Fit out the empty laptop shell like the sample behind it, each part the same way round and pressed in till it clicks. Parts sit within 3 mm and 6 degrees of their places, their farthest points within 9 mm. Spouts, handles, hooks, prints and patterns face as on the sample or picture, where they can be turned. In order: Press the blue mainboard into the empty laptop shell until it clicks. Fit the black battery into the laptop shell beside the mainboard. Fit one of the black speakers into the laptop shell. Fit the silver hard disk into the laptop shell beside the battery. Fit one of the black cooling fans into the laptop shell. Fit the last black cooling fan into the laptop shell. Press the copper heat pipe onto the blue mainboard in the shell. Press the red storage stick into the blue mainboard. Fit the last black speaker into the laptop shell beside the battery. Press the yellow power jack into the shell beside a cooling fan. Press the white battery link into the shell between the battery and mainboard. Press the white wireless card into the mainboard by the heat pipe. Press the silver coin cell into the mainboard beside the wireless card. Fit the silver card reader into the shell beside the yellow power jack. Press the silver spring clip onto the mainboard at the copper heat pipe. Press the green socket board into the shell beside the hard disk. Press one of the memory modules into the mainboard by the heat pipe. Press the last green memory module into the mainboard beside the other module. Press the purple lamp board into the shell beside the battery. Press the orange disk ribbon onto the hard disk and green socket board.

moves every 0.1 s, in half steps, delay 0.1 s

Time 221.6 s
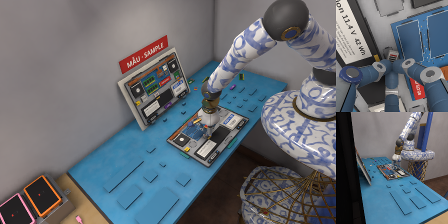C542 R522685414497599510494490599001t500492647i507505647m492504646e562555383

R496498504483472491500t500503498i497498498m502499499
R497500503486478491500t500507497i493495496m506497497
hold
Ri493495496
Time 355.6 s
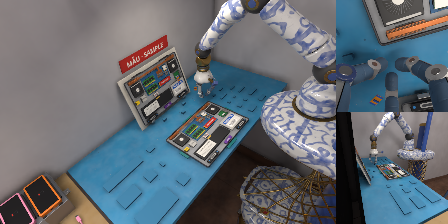C542 R524681478501600499400500496013t500485647i512507646m487507647e563559439

R473508601501470501500
R476512587501470501500
R480514570501472501500
R487512548501480501500
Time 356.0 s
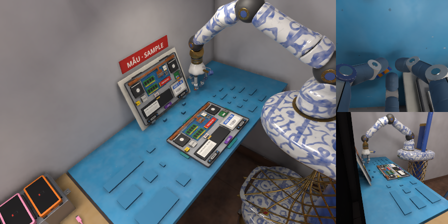C542 R519683500501600499404500473013t500485647i512507646m487507647e563572452

R493508528501486501500
R497504514
hold
hold
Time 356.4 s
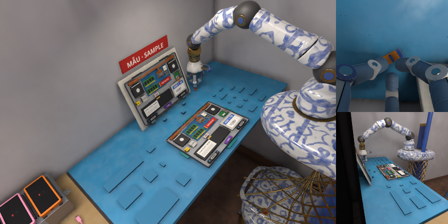C542 R517685507500600499407500462013t500485647i512507646m487507647e563578457

hold
hold
hold
R500510500
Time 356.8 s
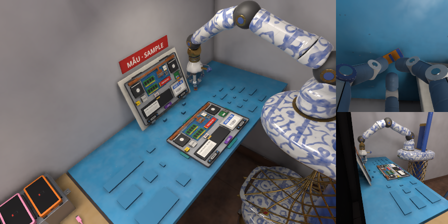C542 R517685507500600499407500462013t500485647i512507646m487507647e563578457

R500520500
R500524500
R499522499
R499518499
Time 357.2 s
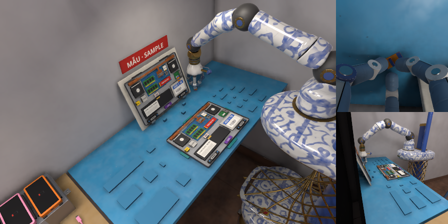C542 R516689507500600499407500462013t500485647i512507646m487507647e563581458

R500514500
R501506504501498499500
R502504509i501501501
R504504513500500500500
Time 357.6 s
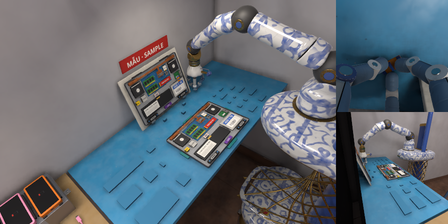C542 R516691507500600500408500462012t500485647i511506646m488507647e562583458

R505502517
R505502520i502501502
R505502520i503501502
R505504514i503502502
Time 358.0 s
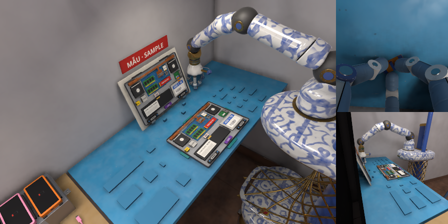C542 R517691511500600499407500462012t500486647i511506646m488507647e563585460

R502502509t500498500i505503502m498501500
R501496504
R501490501i505503501
R501480501
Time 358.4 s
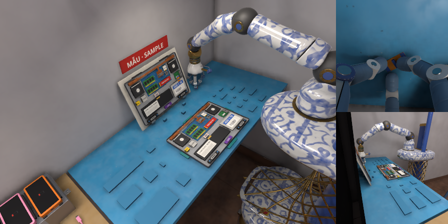C542 R518691513500600499408500462017t500484647i515508647m486508647e563585461

R500472500i500500499
R500482500i498499499
R500494500
hold
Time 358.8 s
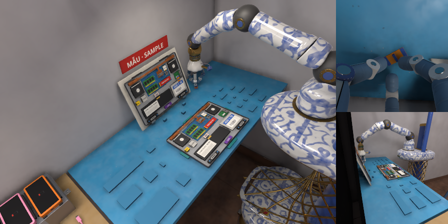C542 R518687513500600499408500462017t500484647i515509647m486508647e564583461

hold
R500494500
R500488500t500497500i502501500m498501500
R501484499500494500500t500496500i503502500m496502500
R500484500500486500500m497502500
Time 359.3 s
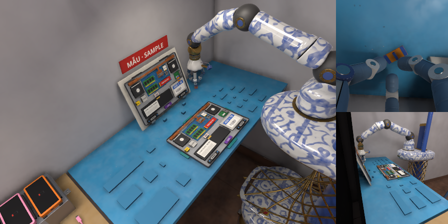C542 R518685513500600500408500461019t500482647i515509646m485509647e564582460

R500490500500476500500
R501498501500468500500
R501500504500464500500
R500500503500464500500
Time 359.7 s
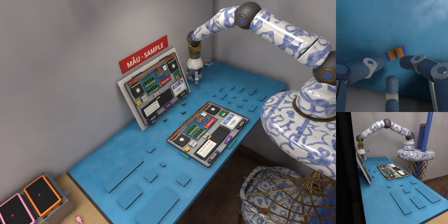C542 R518684513500600499417500444024t500480647i518510647m483510647e565580461

R500500503500464500500
R501498501500464500500
R501498501500466500500
R500500503500466500500
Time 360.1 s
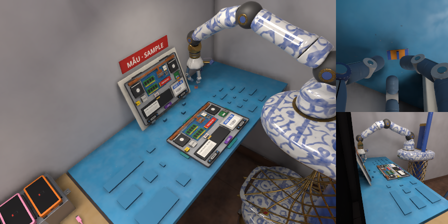C542 R518683514500600499436500424025t500480647i518510647m483510647e567581463

R500500503500464500500
R501500501500464500500
R501500501500464500500
R500500503500464500500
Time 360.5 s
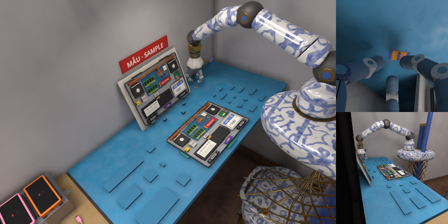C542 R518683514500600500458500409025t500480647i518510647m483510647e568581464

R500500503500464500500e499502501
R501500501500466500500
R500502500500474500500
R500504500500484500500
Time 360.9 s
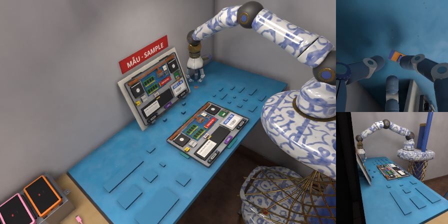C542 R518684515500600499483499401025t500480647i518510647m483510647e569582465

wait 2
R500498500500500500500
hold
R500502500
R500510500
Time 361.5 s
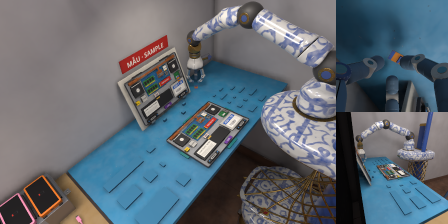C542 R518684515500600499488499401025t500480647i518510647m483510647e569582465

R501518501
R501524501
R500526500
R500520500
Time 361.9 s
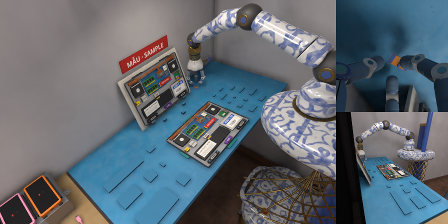C542 R518688515500600499488499401025t500480647i518510647m483510647e568584466

R500514500
R500510500
R500506500
R500502500
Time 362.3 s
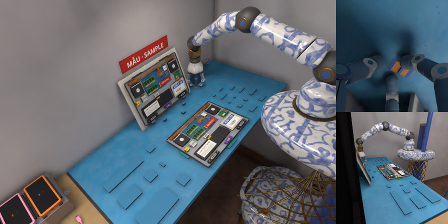C542 R518691515500600499488499401025t500480647i518510647m483510647e568587466

Rt500503500i498498500m502498500
Rt500505500i496497500m504497500
Rt500505500
Rt500505500i495498500m504497500
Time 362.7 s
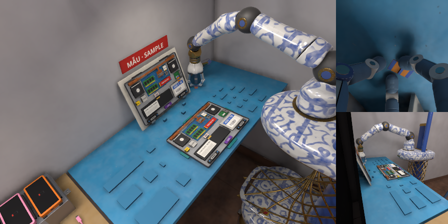C542 R518691515500600499488499401019t500483647i515509647m485509647e568587466

Rt500505500i495498500m505498500
Rt500505500i495498500m505498500
Rt500505500i499500500m501500500
Rt500505500
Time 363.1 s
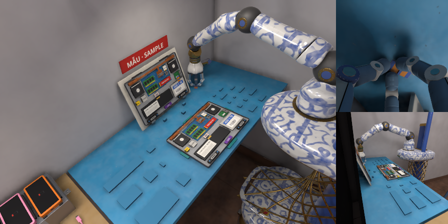C542 R518691515500600499488499401010t500489647i512507648m488507648e568587466

Rt500505500
Rt500501499i497498498m504498498
Rt500503497i492496496m508496496
Rt500502498
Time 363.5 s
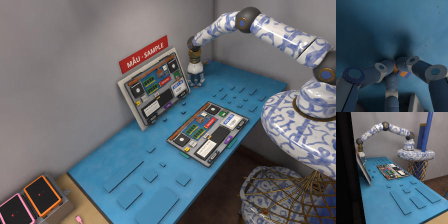C542 R518691515500600499488499401007t500494646i513507647m487507647e568587466

hold
hold
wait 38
R500498500
R500494500
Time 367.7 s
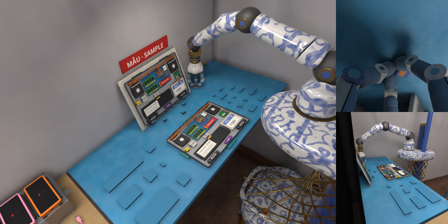C542 R518691515500600499488499401005t500496645i513505647m487505647e568587466

R500490500
R501486499m508498497
R503480494500506500500
R505474487500514500500
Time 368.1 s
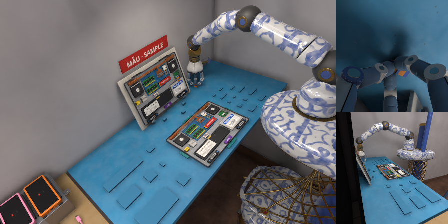C542 R518690515500600500488500401005t500496645i513505647m487505647e568585466

R508470479500524500500
R513470472500534500500
R517480465500538500500
R519490458500536500500
